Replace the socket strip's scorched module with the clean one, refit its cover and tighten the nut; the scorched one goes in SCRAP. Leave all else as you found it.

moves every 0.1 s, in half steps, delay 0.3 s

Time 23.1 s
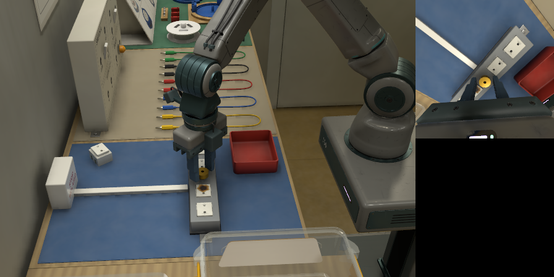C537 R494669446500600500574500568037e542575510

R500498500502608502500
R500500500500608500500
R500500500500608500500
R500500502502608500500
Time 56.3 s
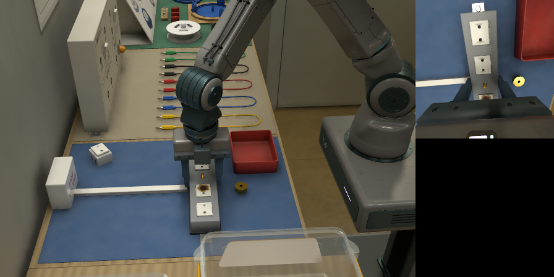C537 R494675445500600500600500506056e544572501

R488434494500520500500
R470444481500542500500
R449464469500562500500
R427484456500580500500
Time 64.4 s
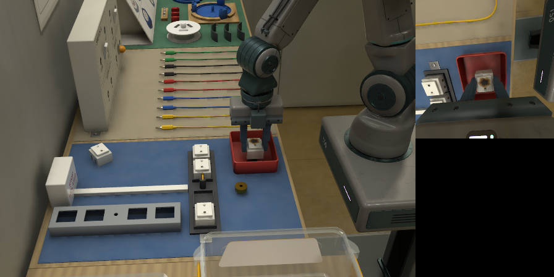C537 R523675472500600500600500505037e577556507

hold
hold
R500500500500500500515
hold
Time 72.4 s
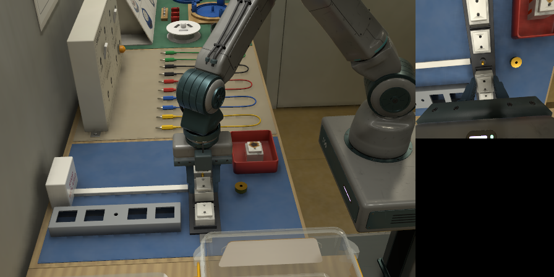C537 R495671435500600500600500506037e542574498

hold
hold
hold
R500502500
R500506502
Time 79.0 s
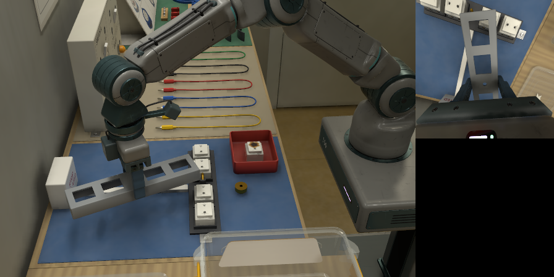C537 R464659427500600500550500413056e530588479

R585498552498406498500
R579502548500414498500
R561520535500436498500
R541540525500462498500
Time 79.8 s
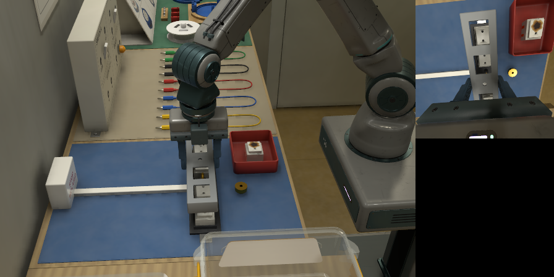C537 R494665445500600500600500507056e548569503

R500510500e492508504
R500504500e498504502
hold
R500500500
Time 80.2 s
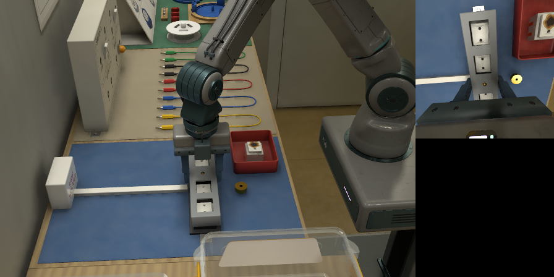C537 R494673446500600500600500506056e545572503

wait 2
R498504500
R498508500
R500508502
hold
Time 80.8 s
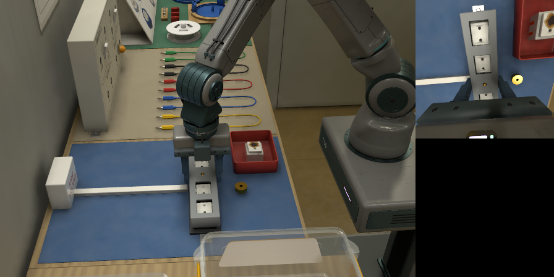C537 R494673446500600500600500506056e544573503

R502504500
hold
R502508498
R500512500
R500514500
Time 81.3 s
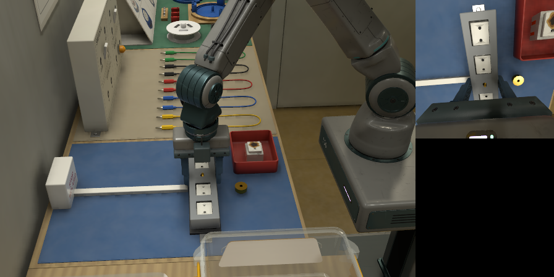C537 R494674446500600501600500506056e544573503

hold
hold
R502504500500500498516
hold
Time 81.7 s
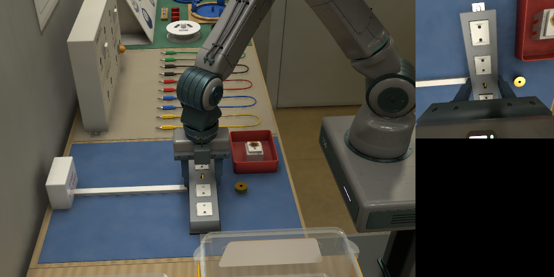C537 R494676446499600500600501506056e543573503

R500502500
hold
R500494500
R500484500
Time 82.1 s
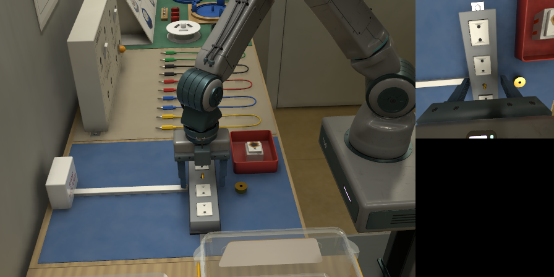C537 R494676446500600500600500506072e543574503

R500468500500496500500
R502454500500488500500
R510452500498466500472
R526460499498436500500
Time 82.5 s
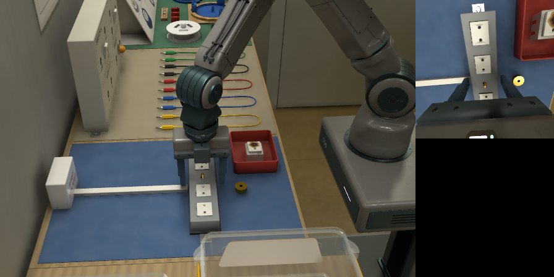C537 R494674446500600500600500506072e544573503

R540476497500416500500
R548490495500410500500
R552498495498408500500e503502532
R552500495498408500500
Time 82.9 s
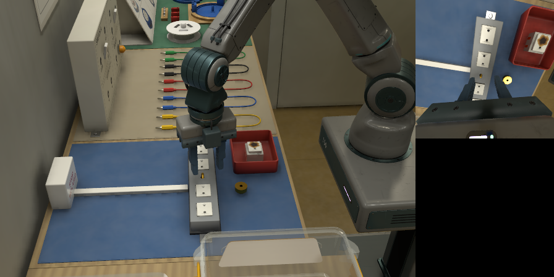C537 R498665445500600500592500538044e548570506

R550506497500408500500
R544516495500410500500
R532522497500426498500
R516522498500452498500
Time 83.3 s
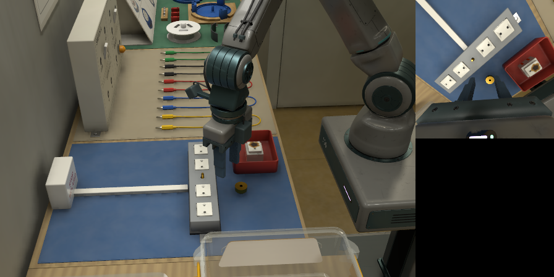C537 R509665444499600500548501588044e550570512

R506516498500474500500
R502510500
hold
hold
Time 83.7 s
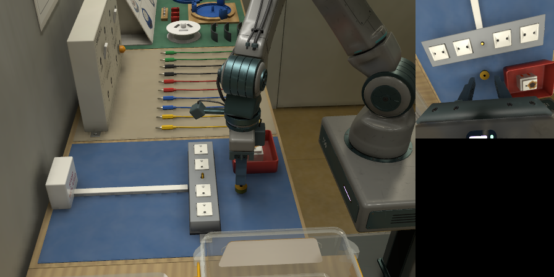C537 R514669444500600500503500600044e547573517

hold
R500512500
R500524500
R500536500
R500538500
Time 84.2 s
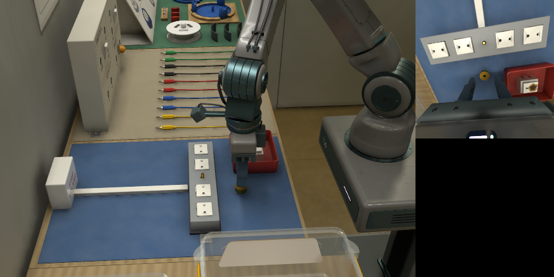C537 R515670444500600500501500600044e546574517

R500530500
R500516500
hold
hold
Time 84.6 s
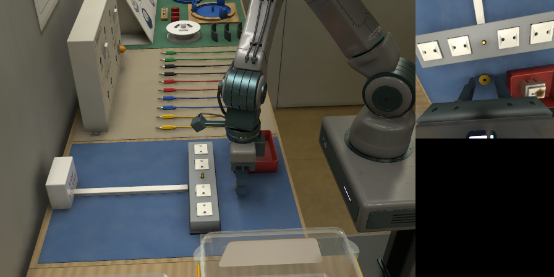C537 R515677444500600500501500600044e543576516

R500500502500500500460
R500500502500500500460
R500500500500500500468
hold
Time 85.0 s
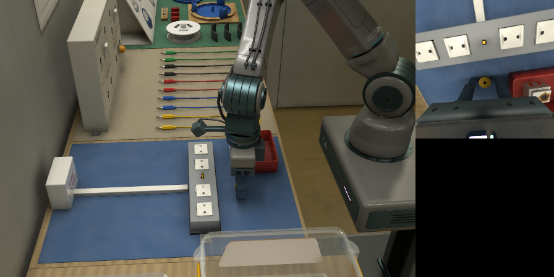C537 R515679444500600500501500600044e542576515

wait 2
R500490500
R500476500500496500500e506498512
R500454500500474500500
R496438502500450500500
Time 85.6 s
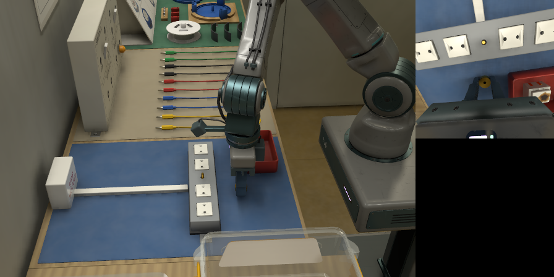C537 R515679444500600500501500600025e542576515

R480438502500436498500
R464452503500430498500
R440474505498422500500
R426490504498418500500
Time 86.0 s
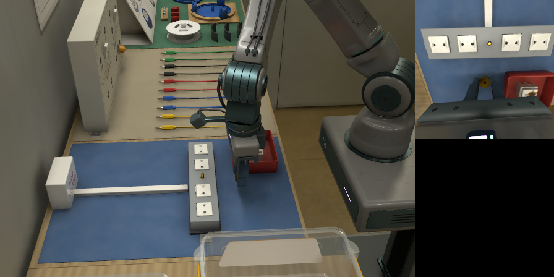C537 R514670444499600500483500598025e544576519

R426502504500430500500
R442510503500448500500
R466512503500472502500
R486514502500490502500
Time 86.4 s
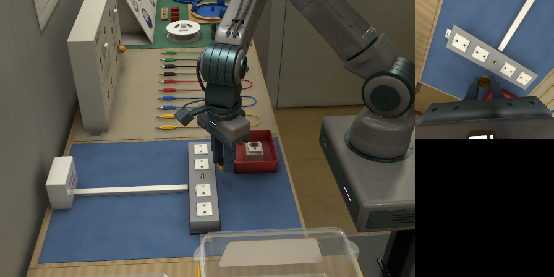C537 R503663445500600499433501574025e536585524

R496512500
hold
R500502500
hold
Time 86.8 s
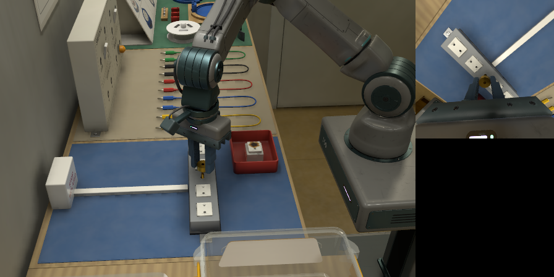C537 R495665445500600500417500556025e531592524

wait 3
R500502502
R500504502
R500506500
R500508500
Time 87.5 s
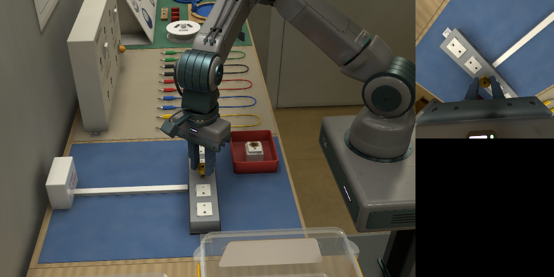C537 R494666445500600500417500556025e531592524

R500508500
hold
hold
hold
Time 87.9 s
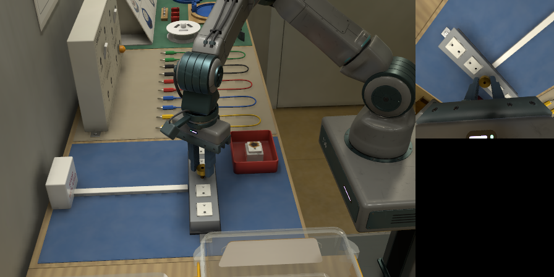C537 R494668445500600500417500556025e530592524

R502506500
R502512500500508500500
R500510500500546500500e504492494
R502508500500588498500e512476484
R502508500502610498500e521464476
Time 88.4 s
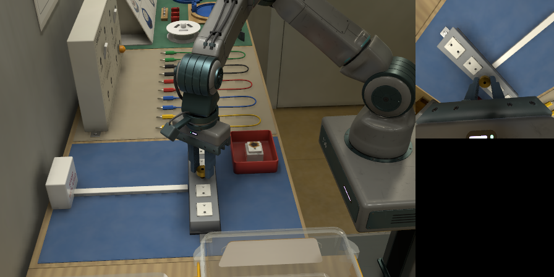C537 R494669445500600500417500556025e530592524

R502506500502614498500e525462473
R502506500502614498500
R502506500502614500500
R502506500502614500500
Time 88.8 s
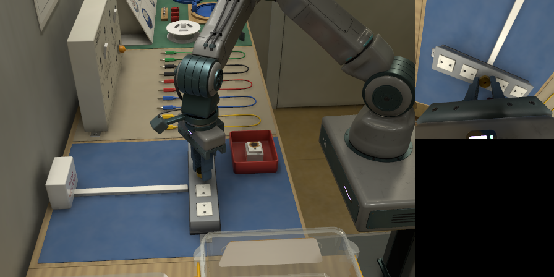C537 R494669445500600500456500590025e533588521

R502506500502614498500
R502506500502614498500e521472466
R502506500502616498500
R502506500502616498500
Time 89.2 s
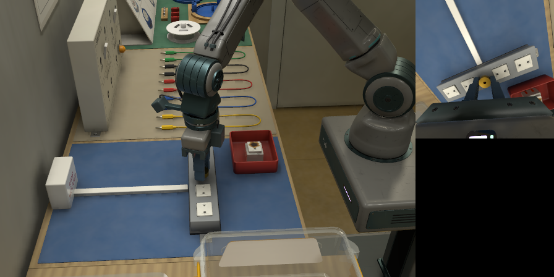C537 R494669446500600499546501589025e540577513

R502506500502614498500
R500506498502614498500
R500506498502616498500e515486466
R500504498502616498500
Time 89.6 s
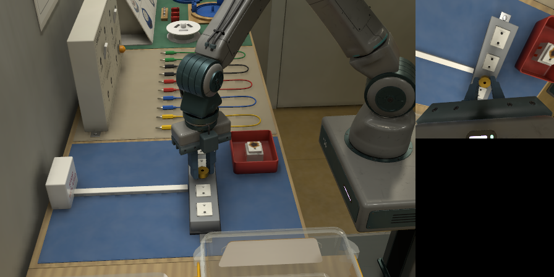C537 R494669446499600499594501535025e544573507

R500504498502614498500
R500504498502614500500
R500504500502614500500
R500504500502616500500
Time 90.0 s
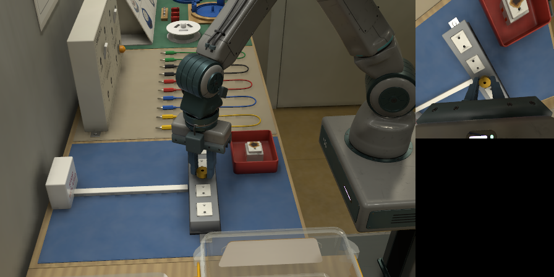C537 R494669446500600500589500455025e549569500

R498502500502616500500e511494476
R498502500502614500500
R498502500502614500500
R498502500504614500500
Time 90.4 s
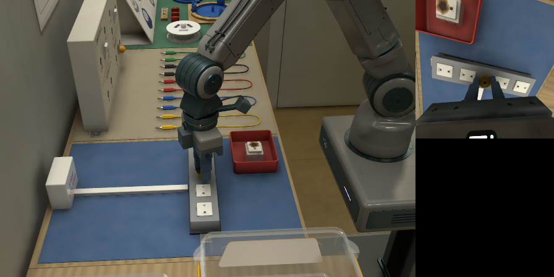C537 R494669445500600500527500404025e553566493

R498502500504614500500
R498502502504614500500
R500500502502614500500
R500500502502614500500e508498482
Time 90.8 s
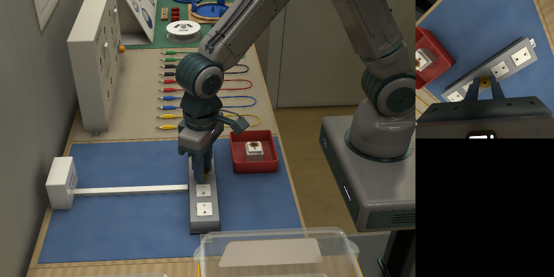C537 R494669445500600499447499415025e555565488

R500498502504614500500
R500498502504614500500
R500496502502614500500
R500496502502612500500
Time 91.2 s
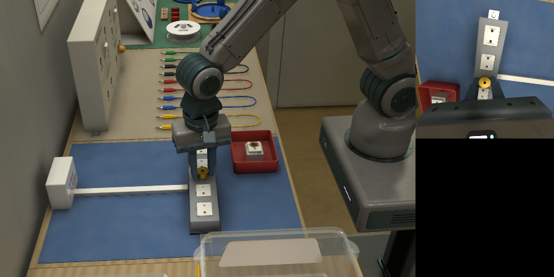C537 R494669445500600499401500483025e558564483

R500494502502606500500
R500494502502568502500
hold
R500494502502504500500
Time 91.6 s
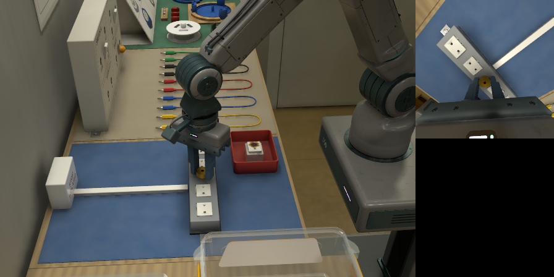C537 R494669445500600499421501561025e560564478

hold
hold
R500494502500500500511
hold
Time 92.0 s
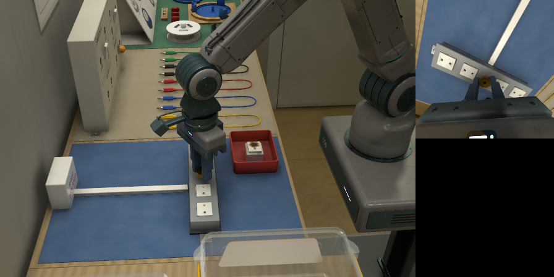C537 R494669445500600500443501582025e561564477

R502500500502492500500
R502502500502454500500
R502502500500416500500
R500500502498396500500e489502526
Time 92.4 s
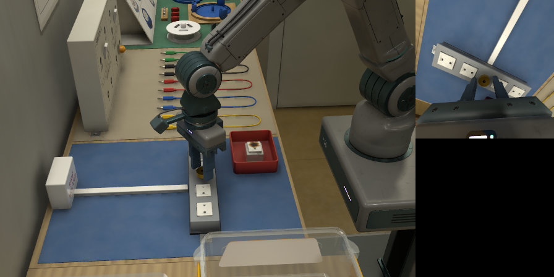C537 R494668446500600500442500581036e561564477

R500500500498392498500
R500500500498392498500
R500500498498392498500
R500502500498392500500
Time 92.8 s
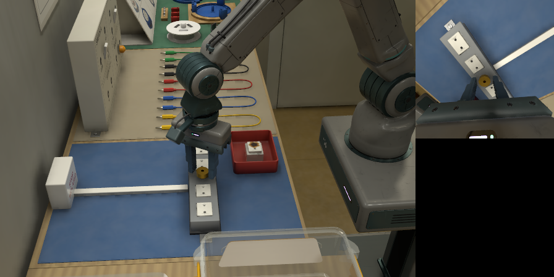C537 R494668446500600500403500525036e559564481

R500502500498392500500
R502500500500394500500
R500500500500394498500
R500500500498392498500e483506528
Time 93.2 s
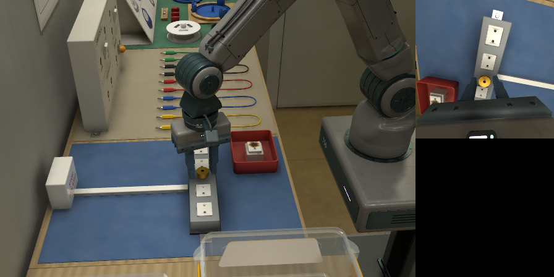C537 R494668445500600500409500457036e558564484

R500500500498392498500
R500500502498392500500
R500500500498392500500
R500500500498392500500
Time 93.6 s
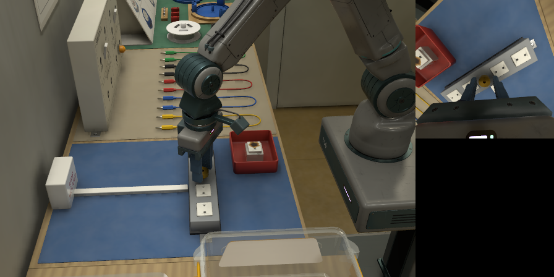C537 R494669445500600500466500406036e555565488

R500500500500392500500
R500500500500392500500e481512530
R500500500498394500500
R500500502498394500500
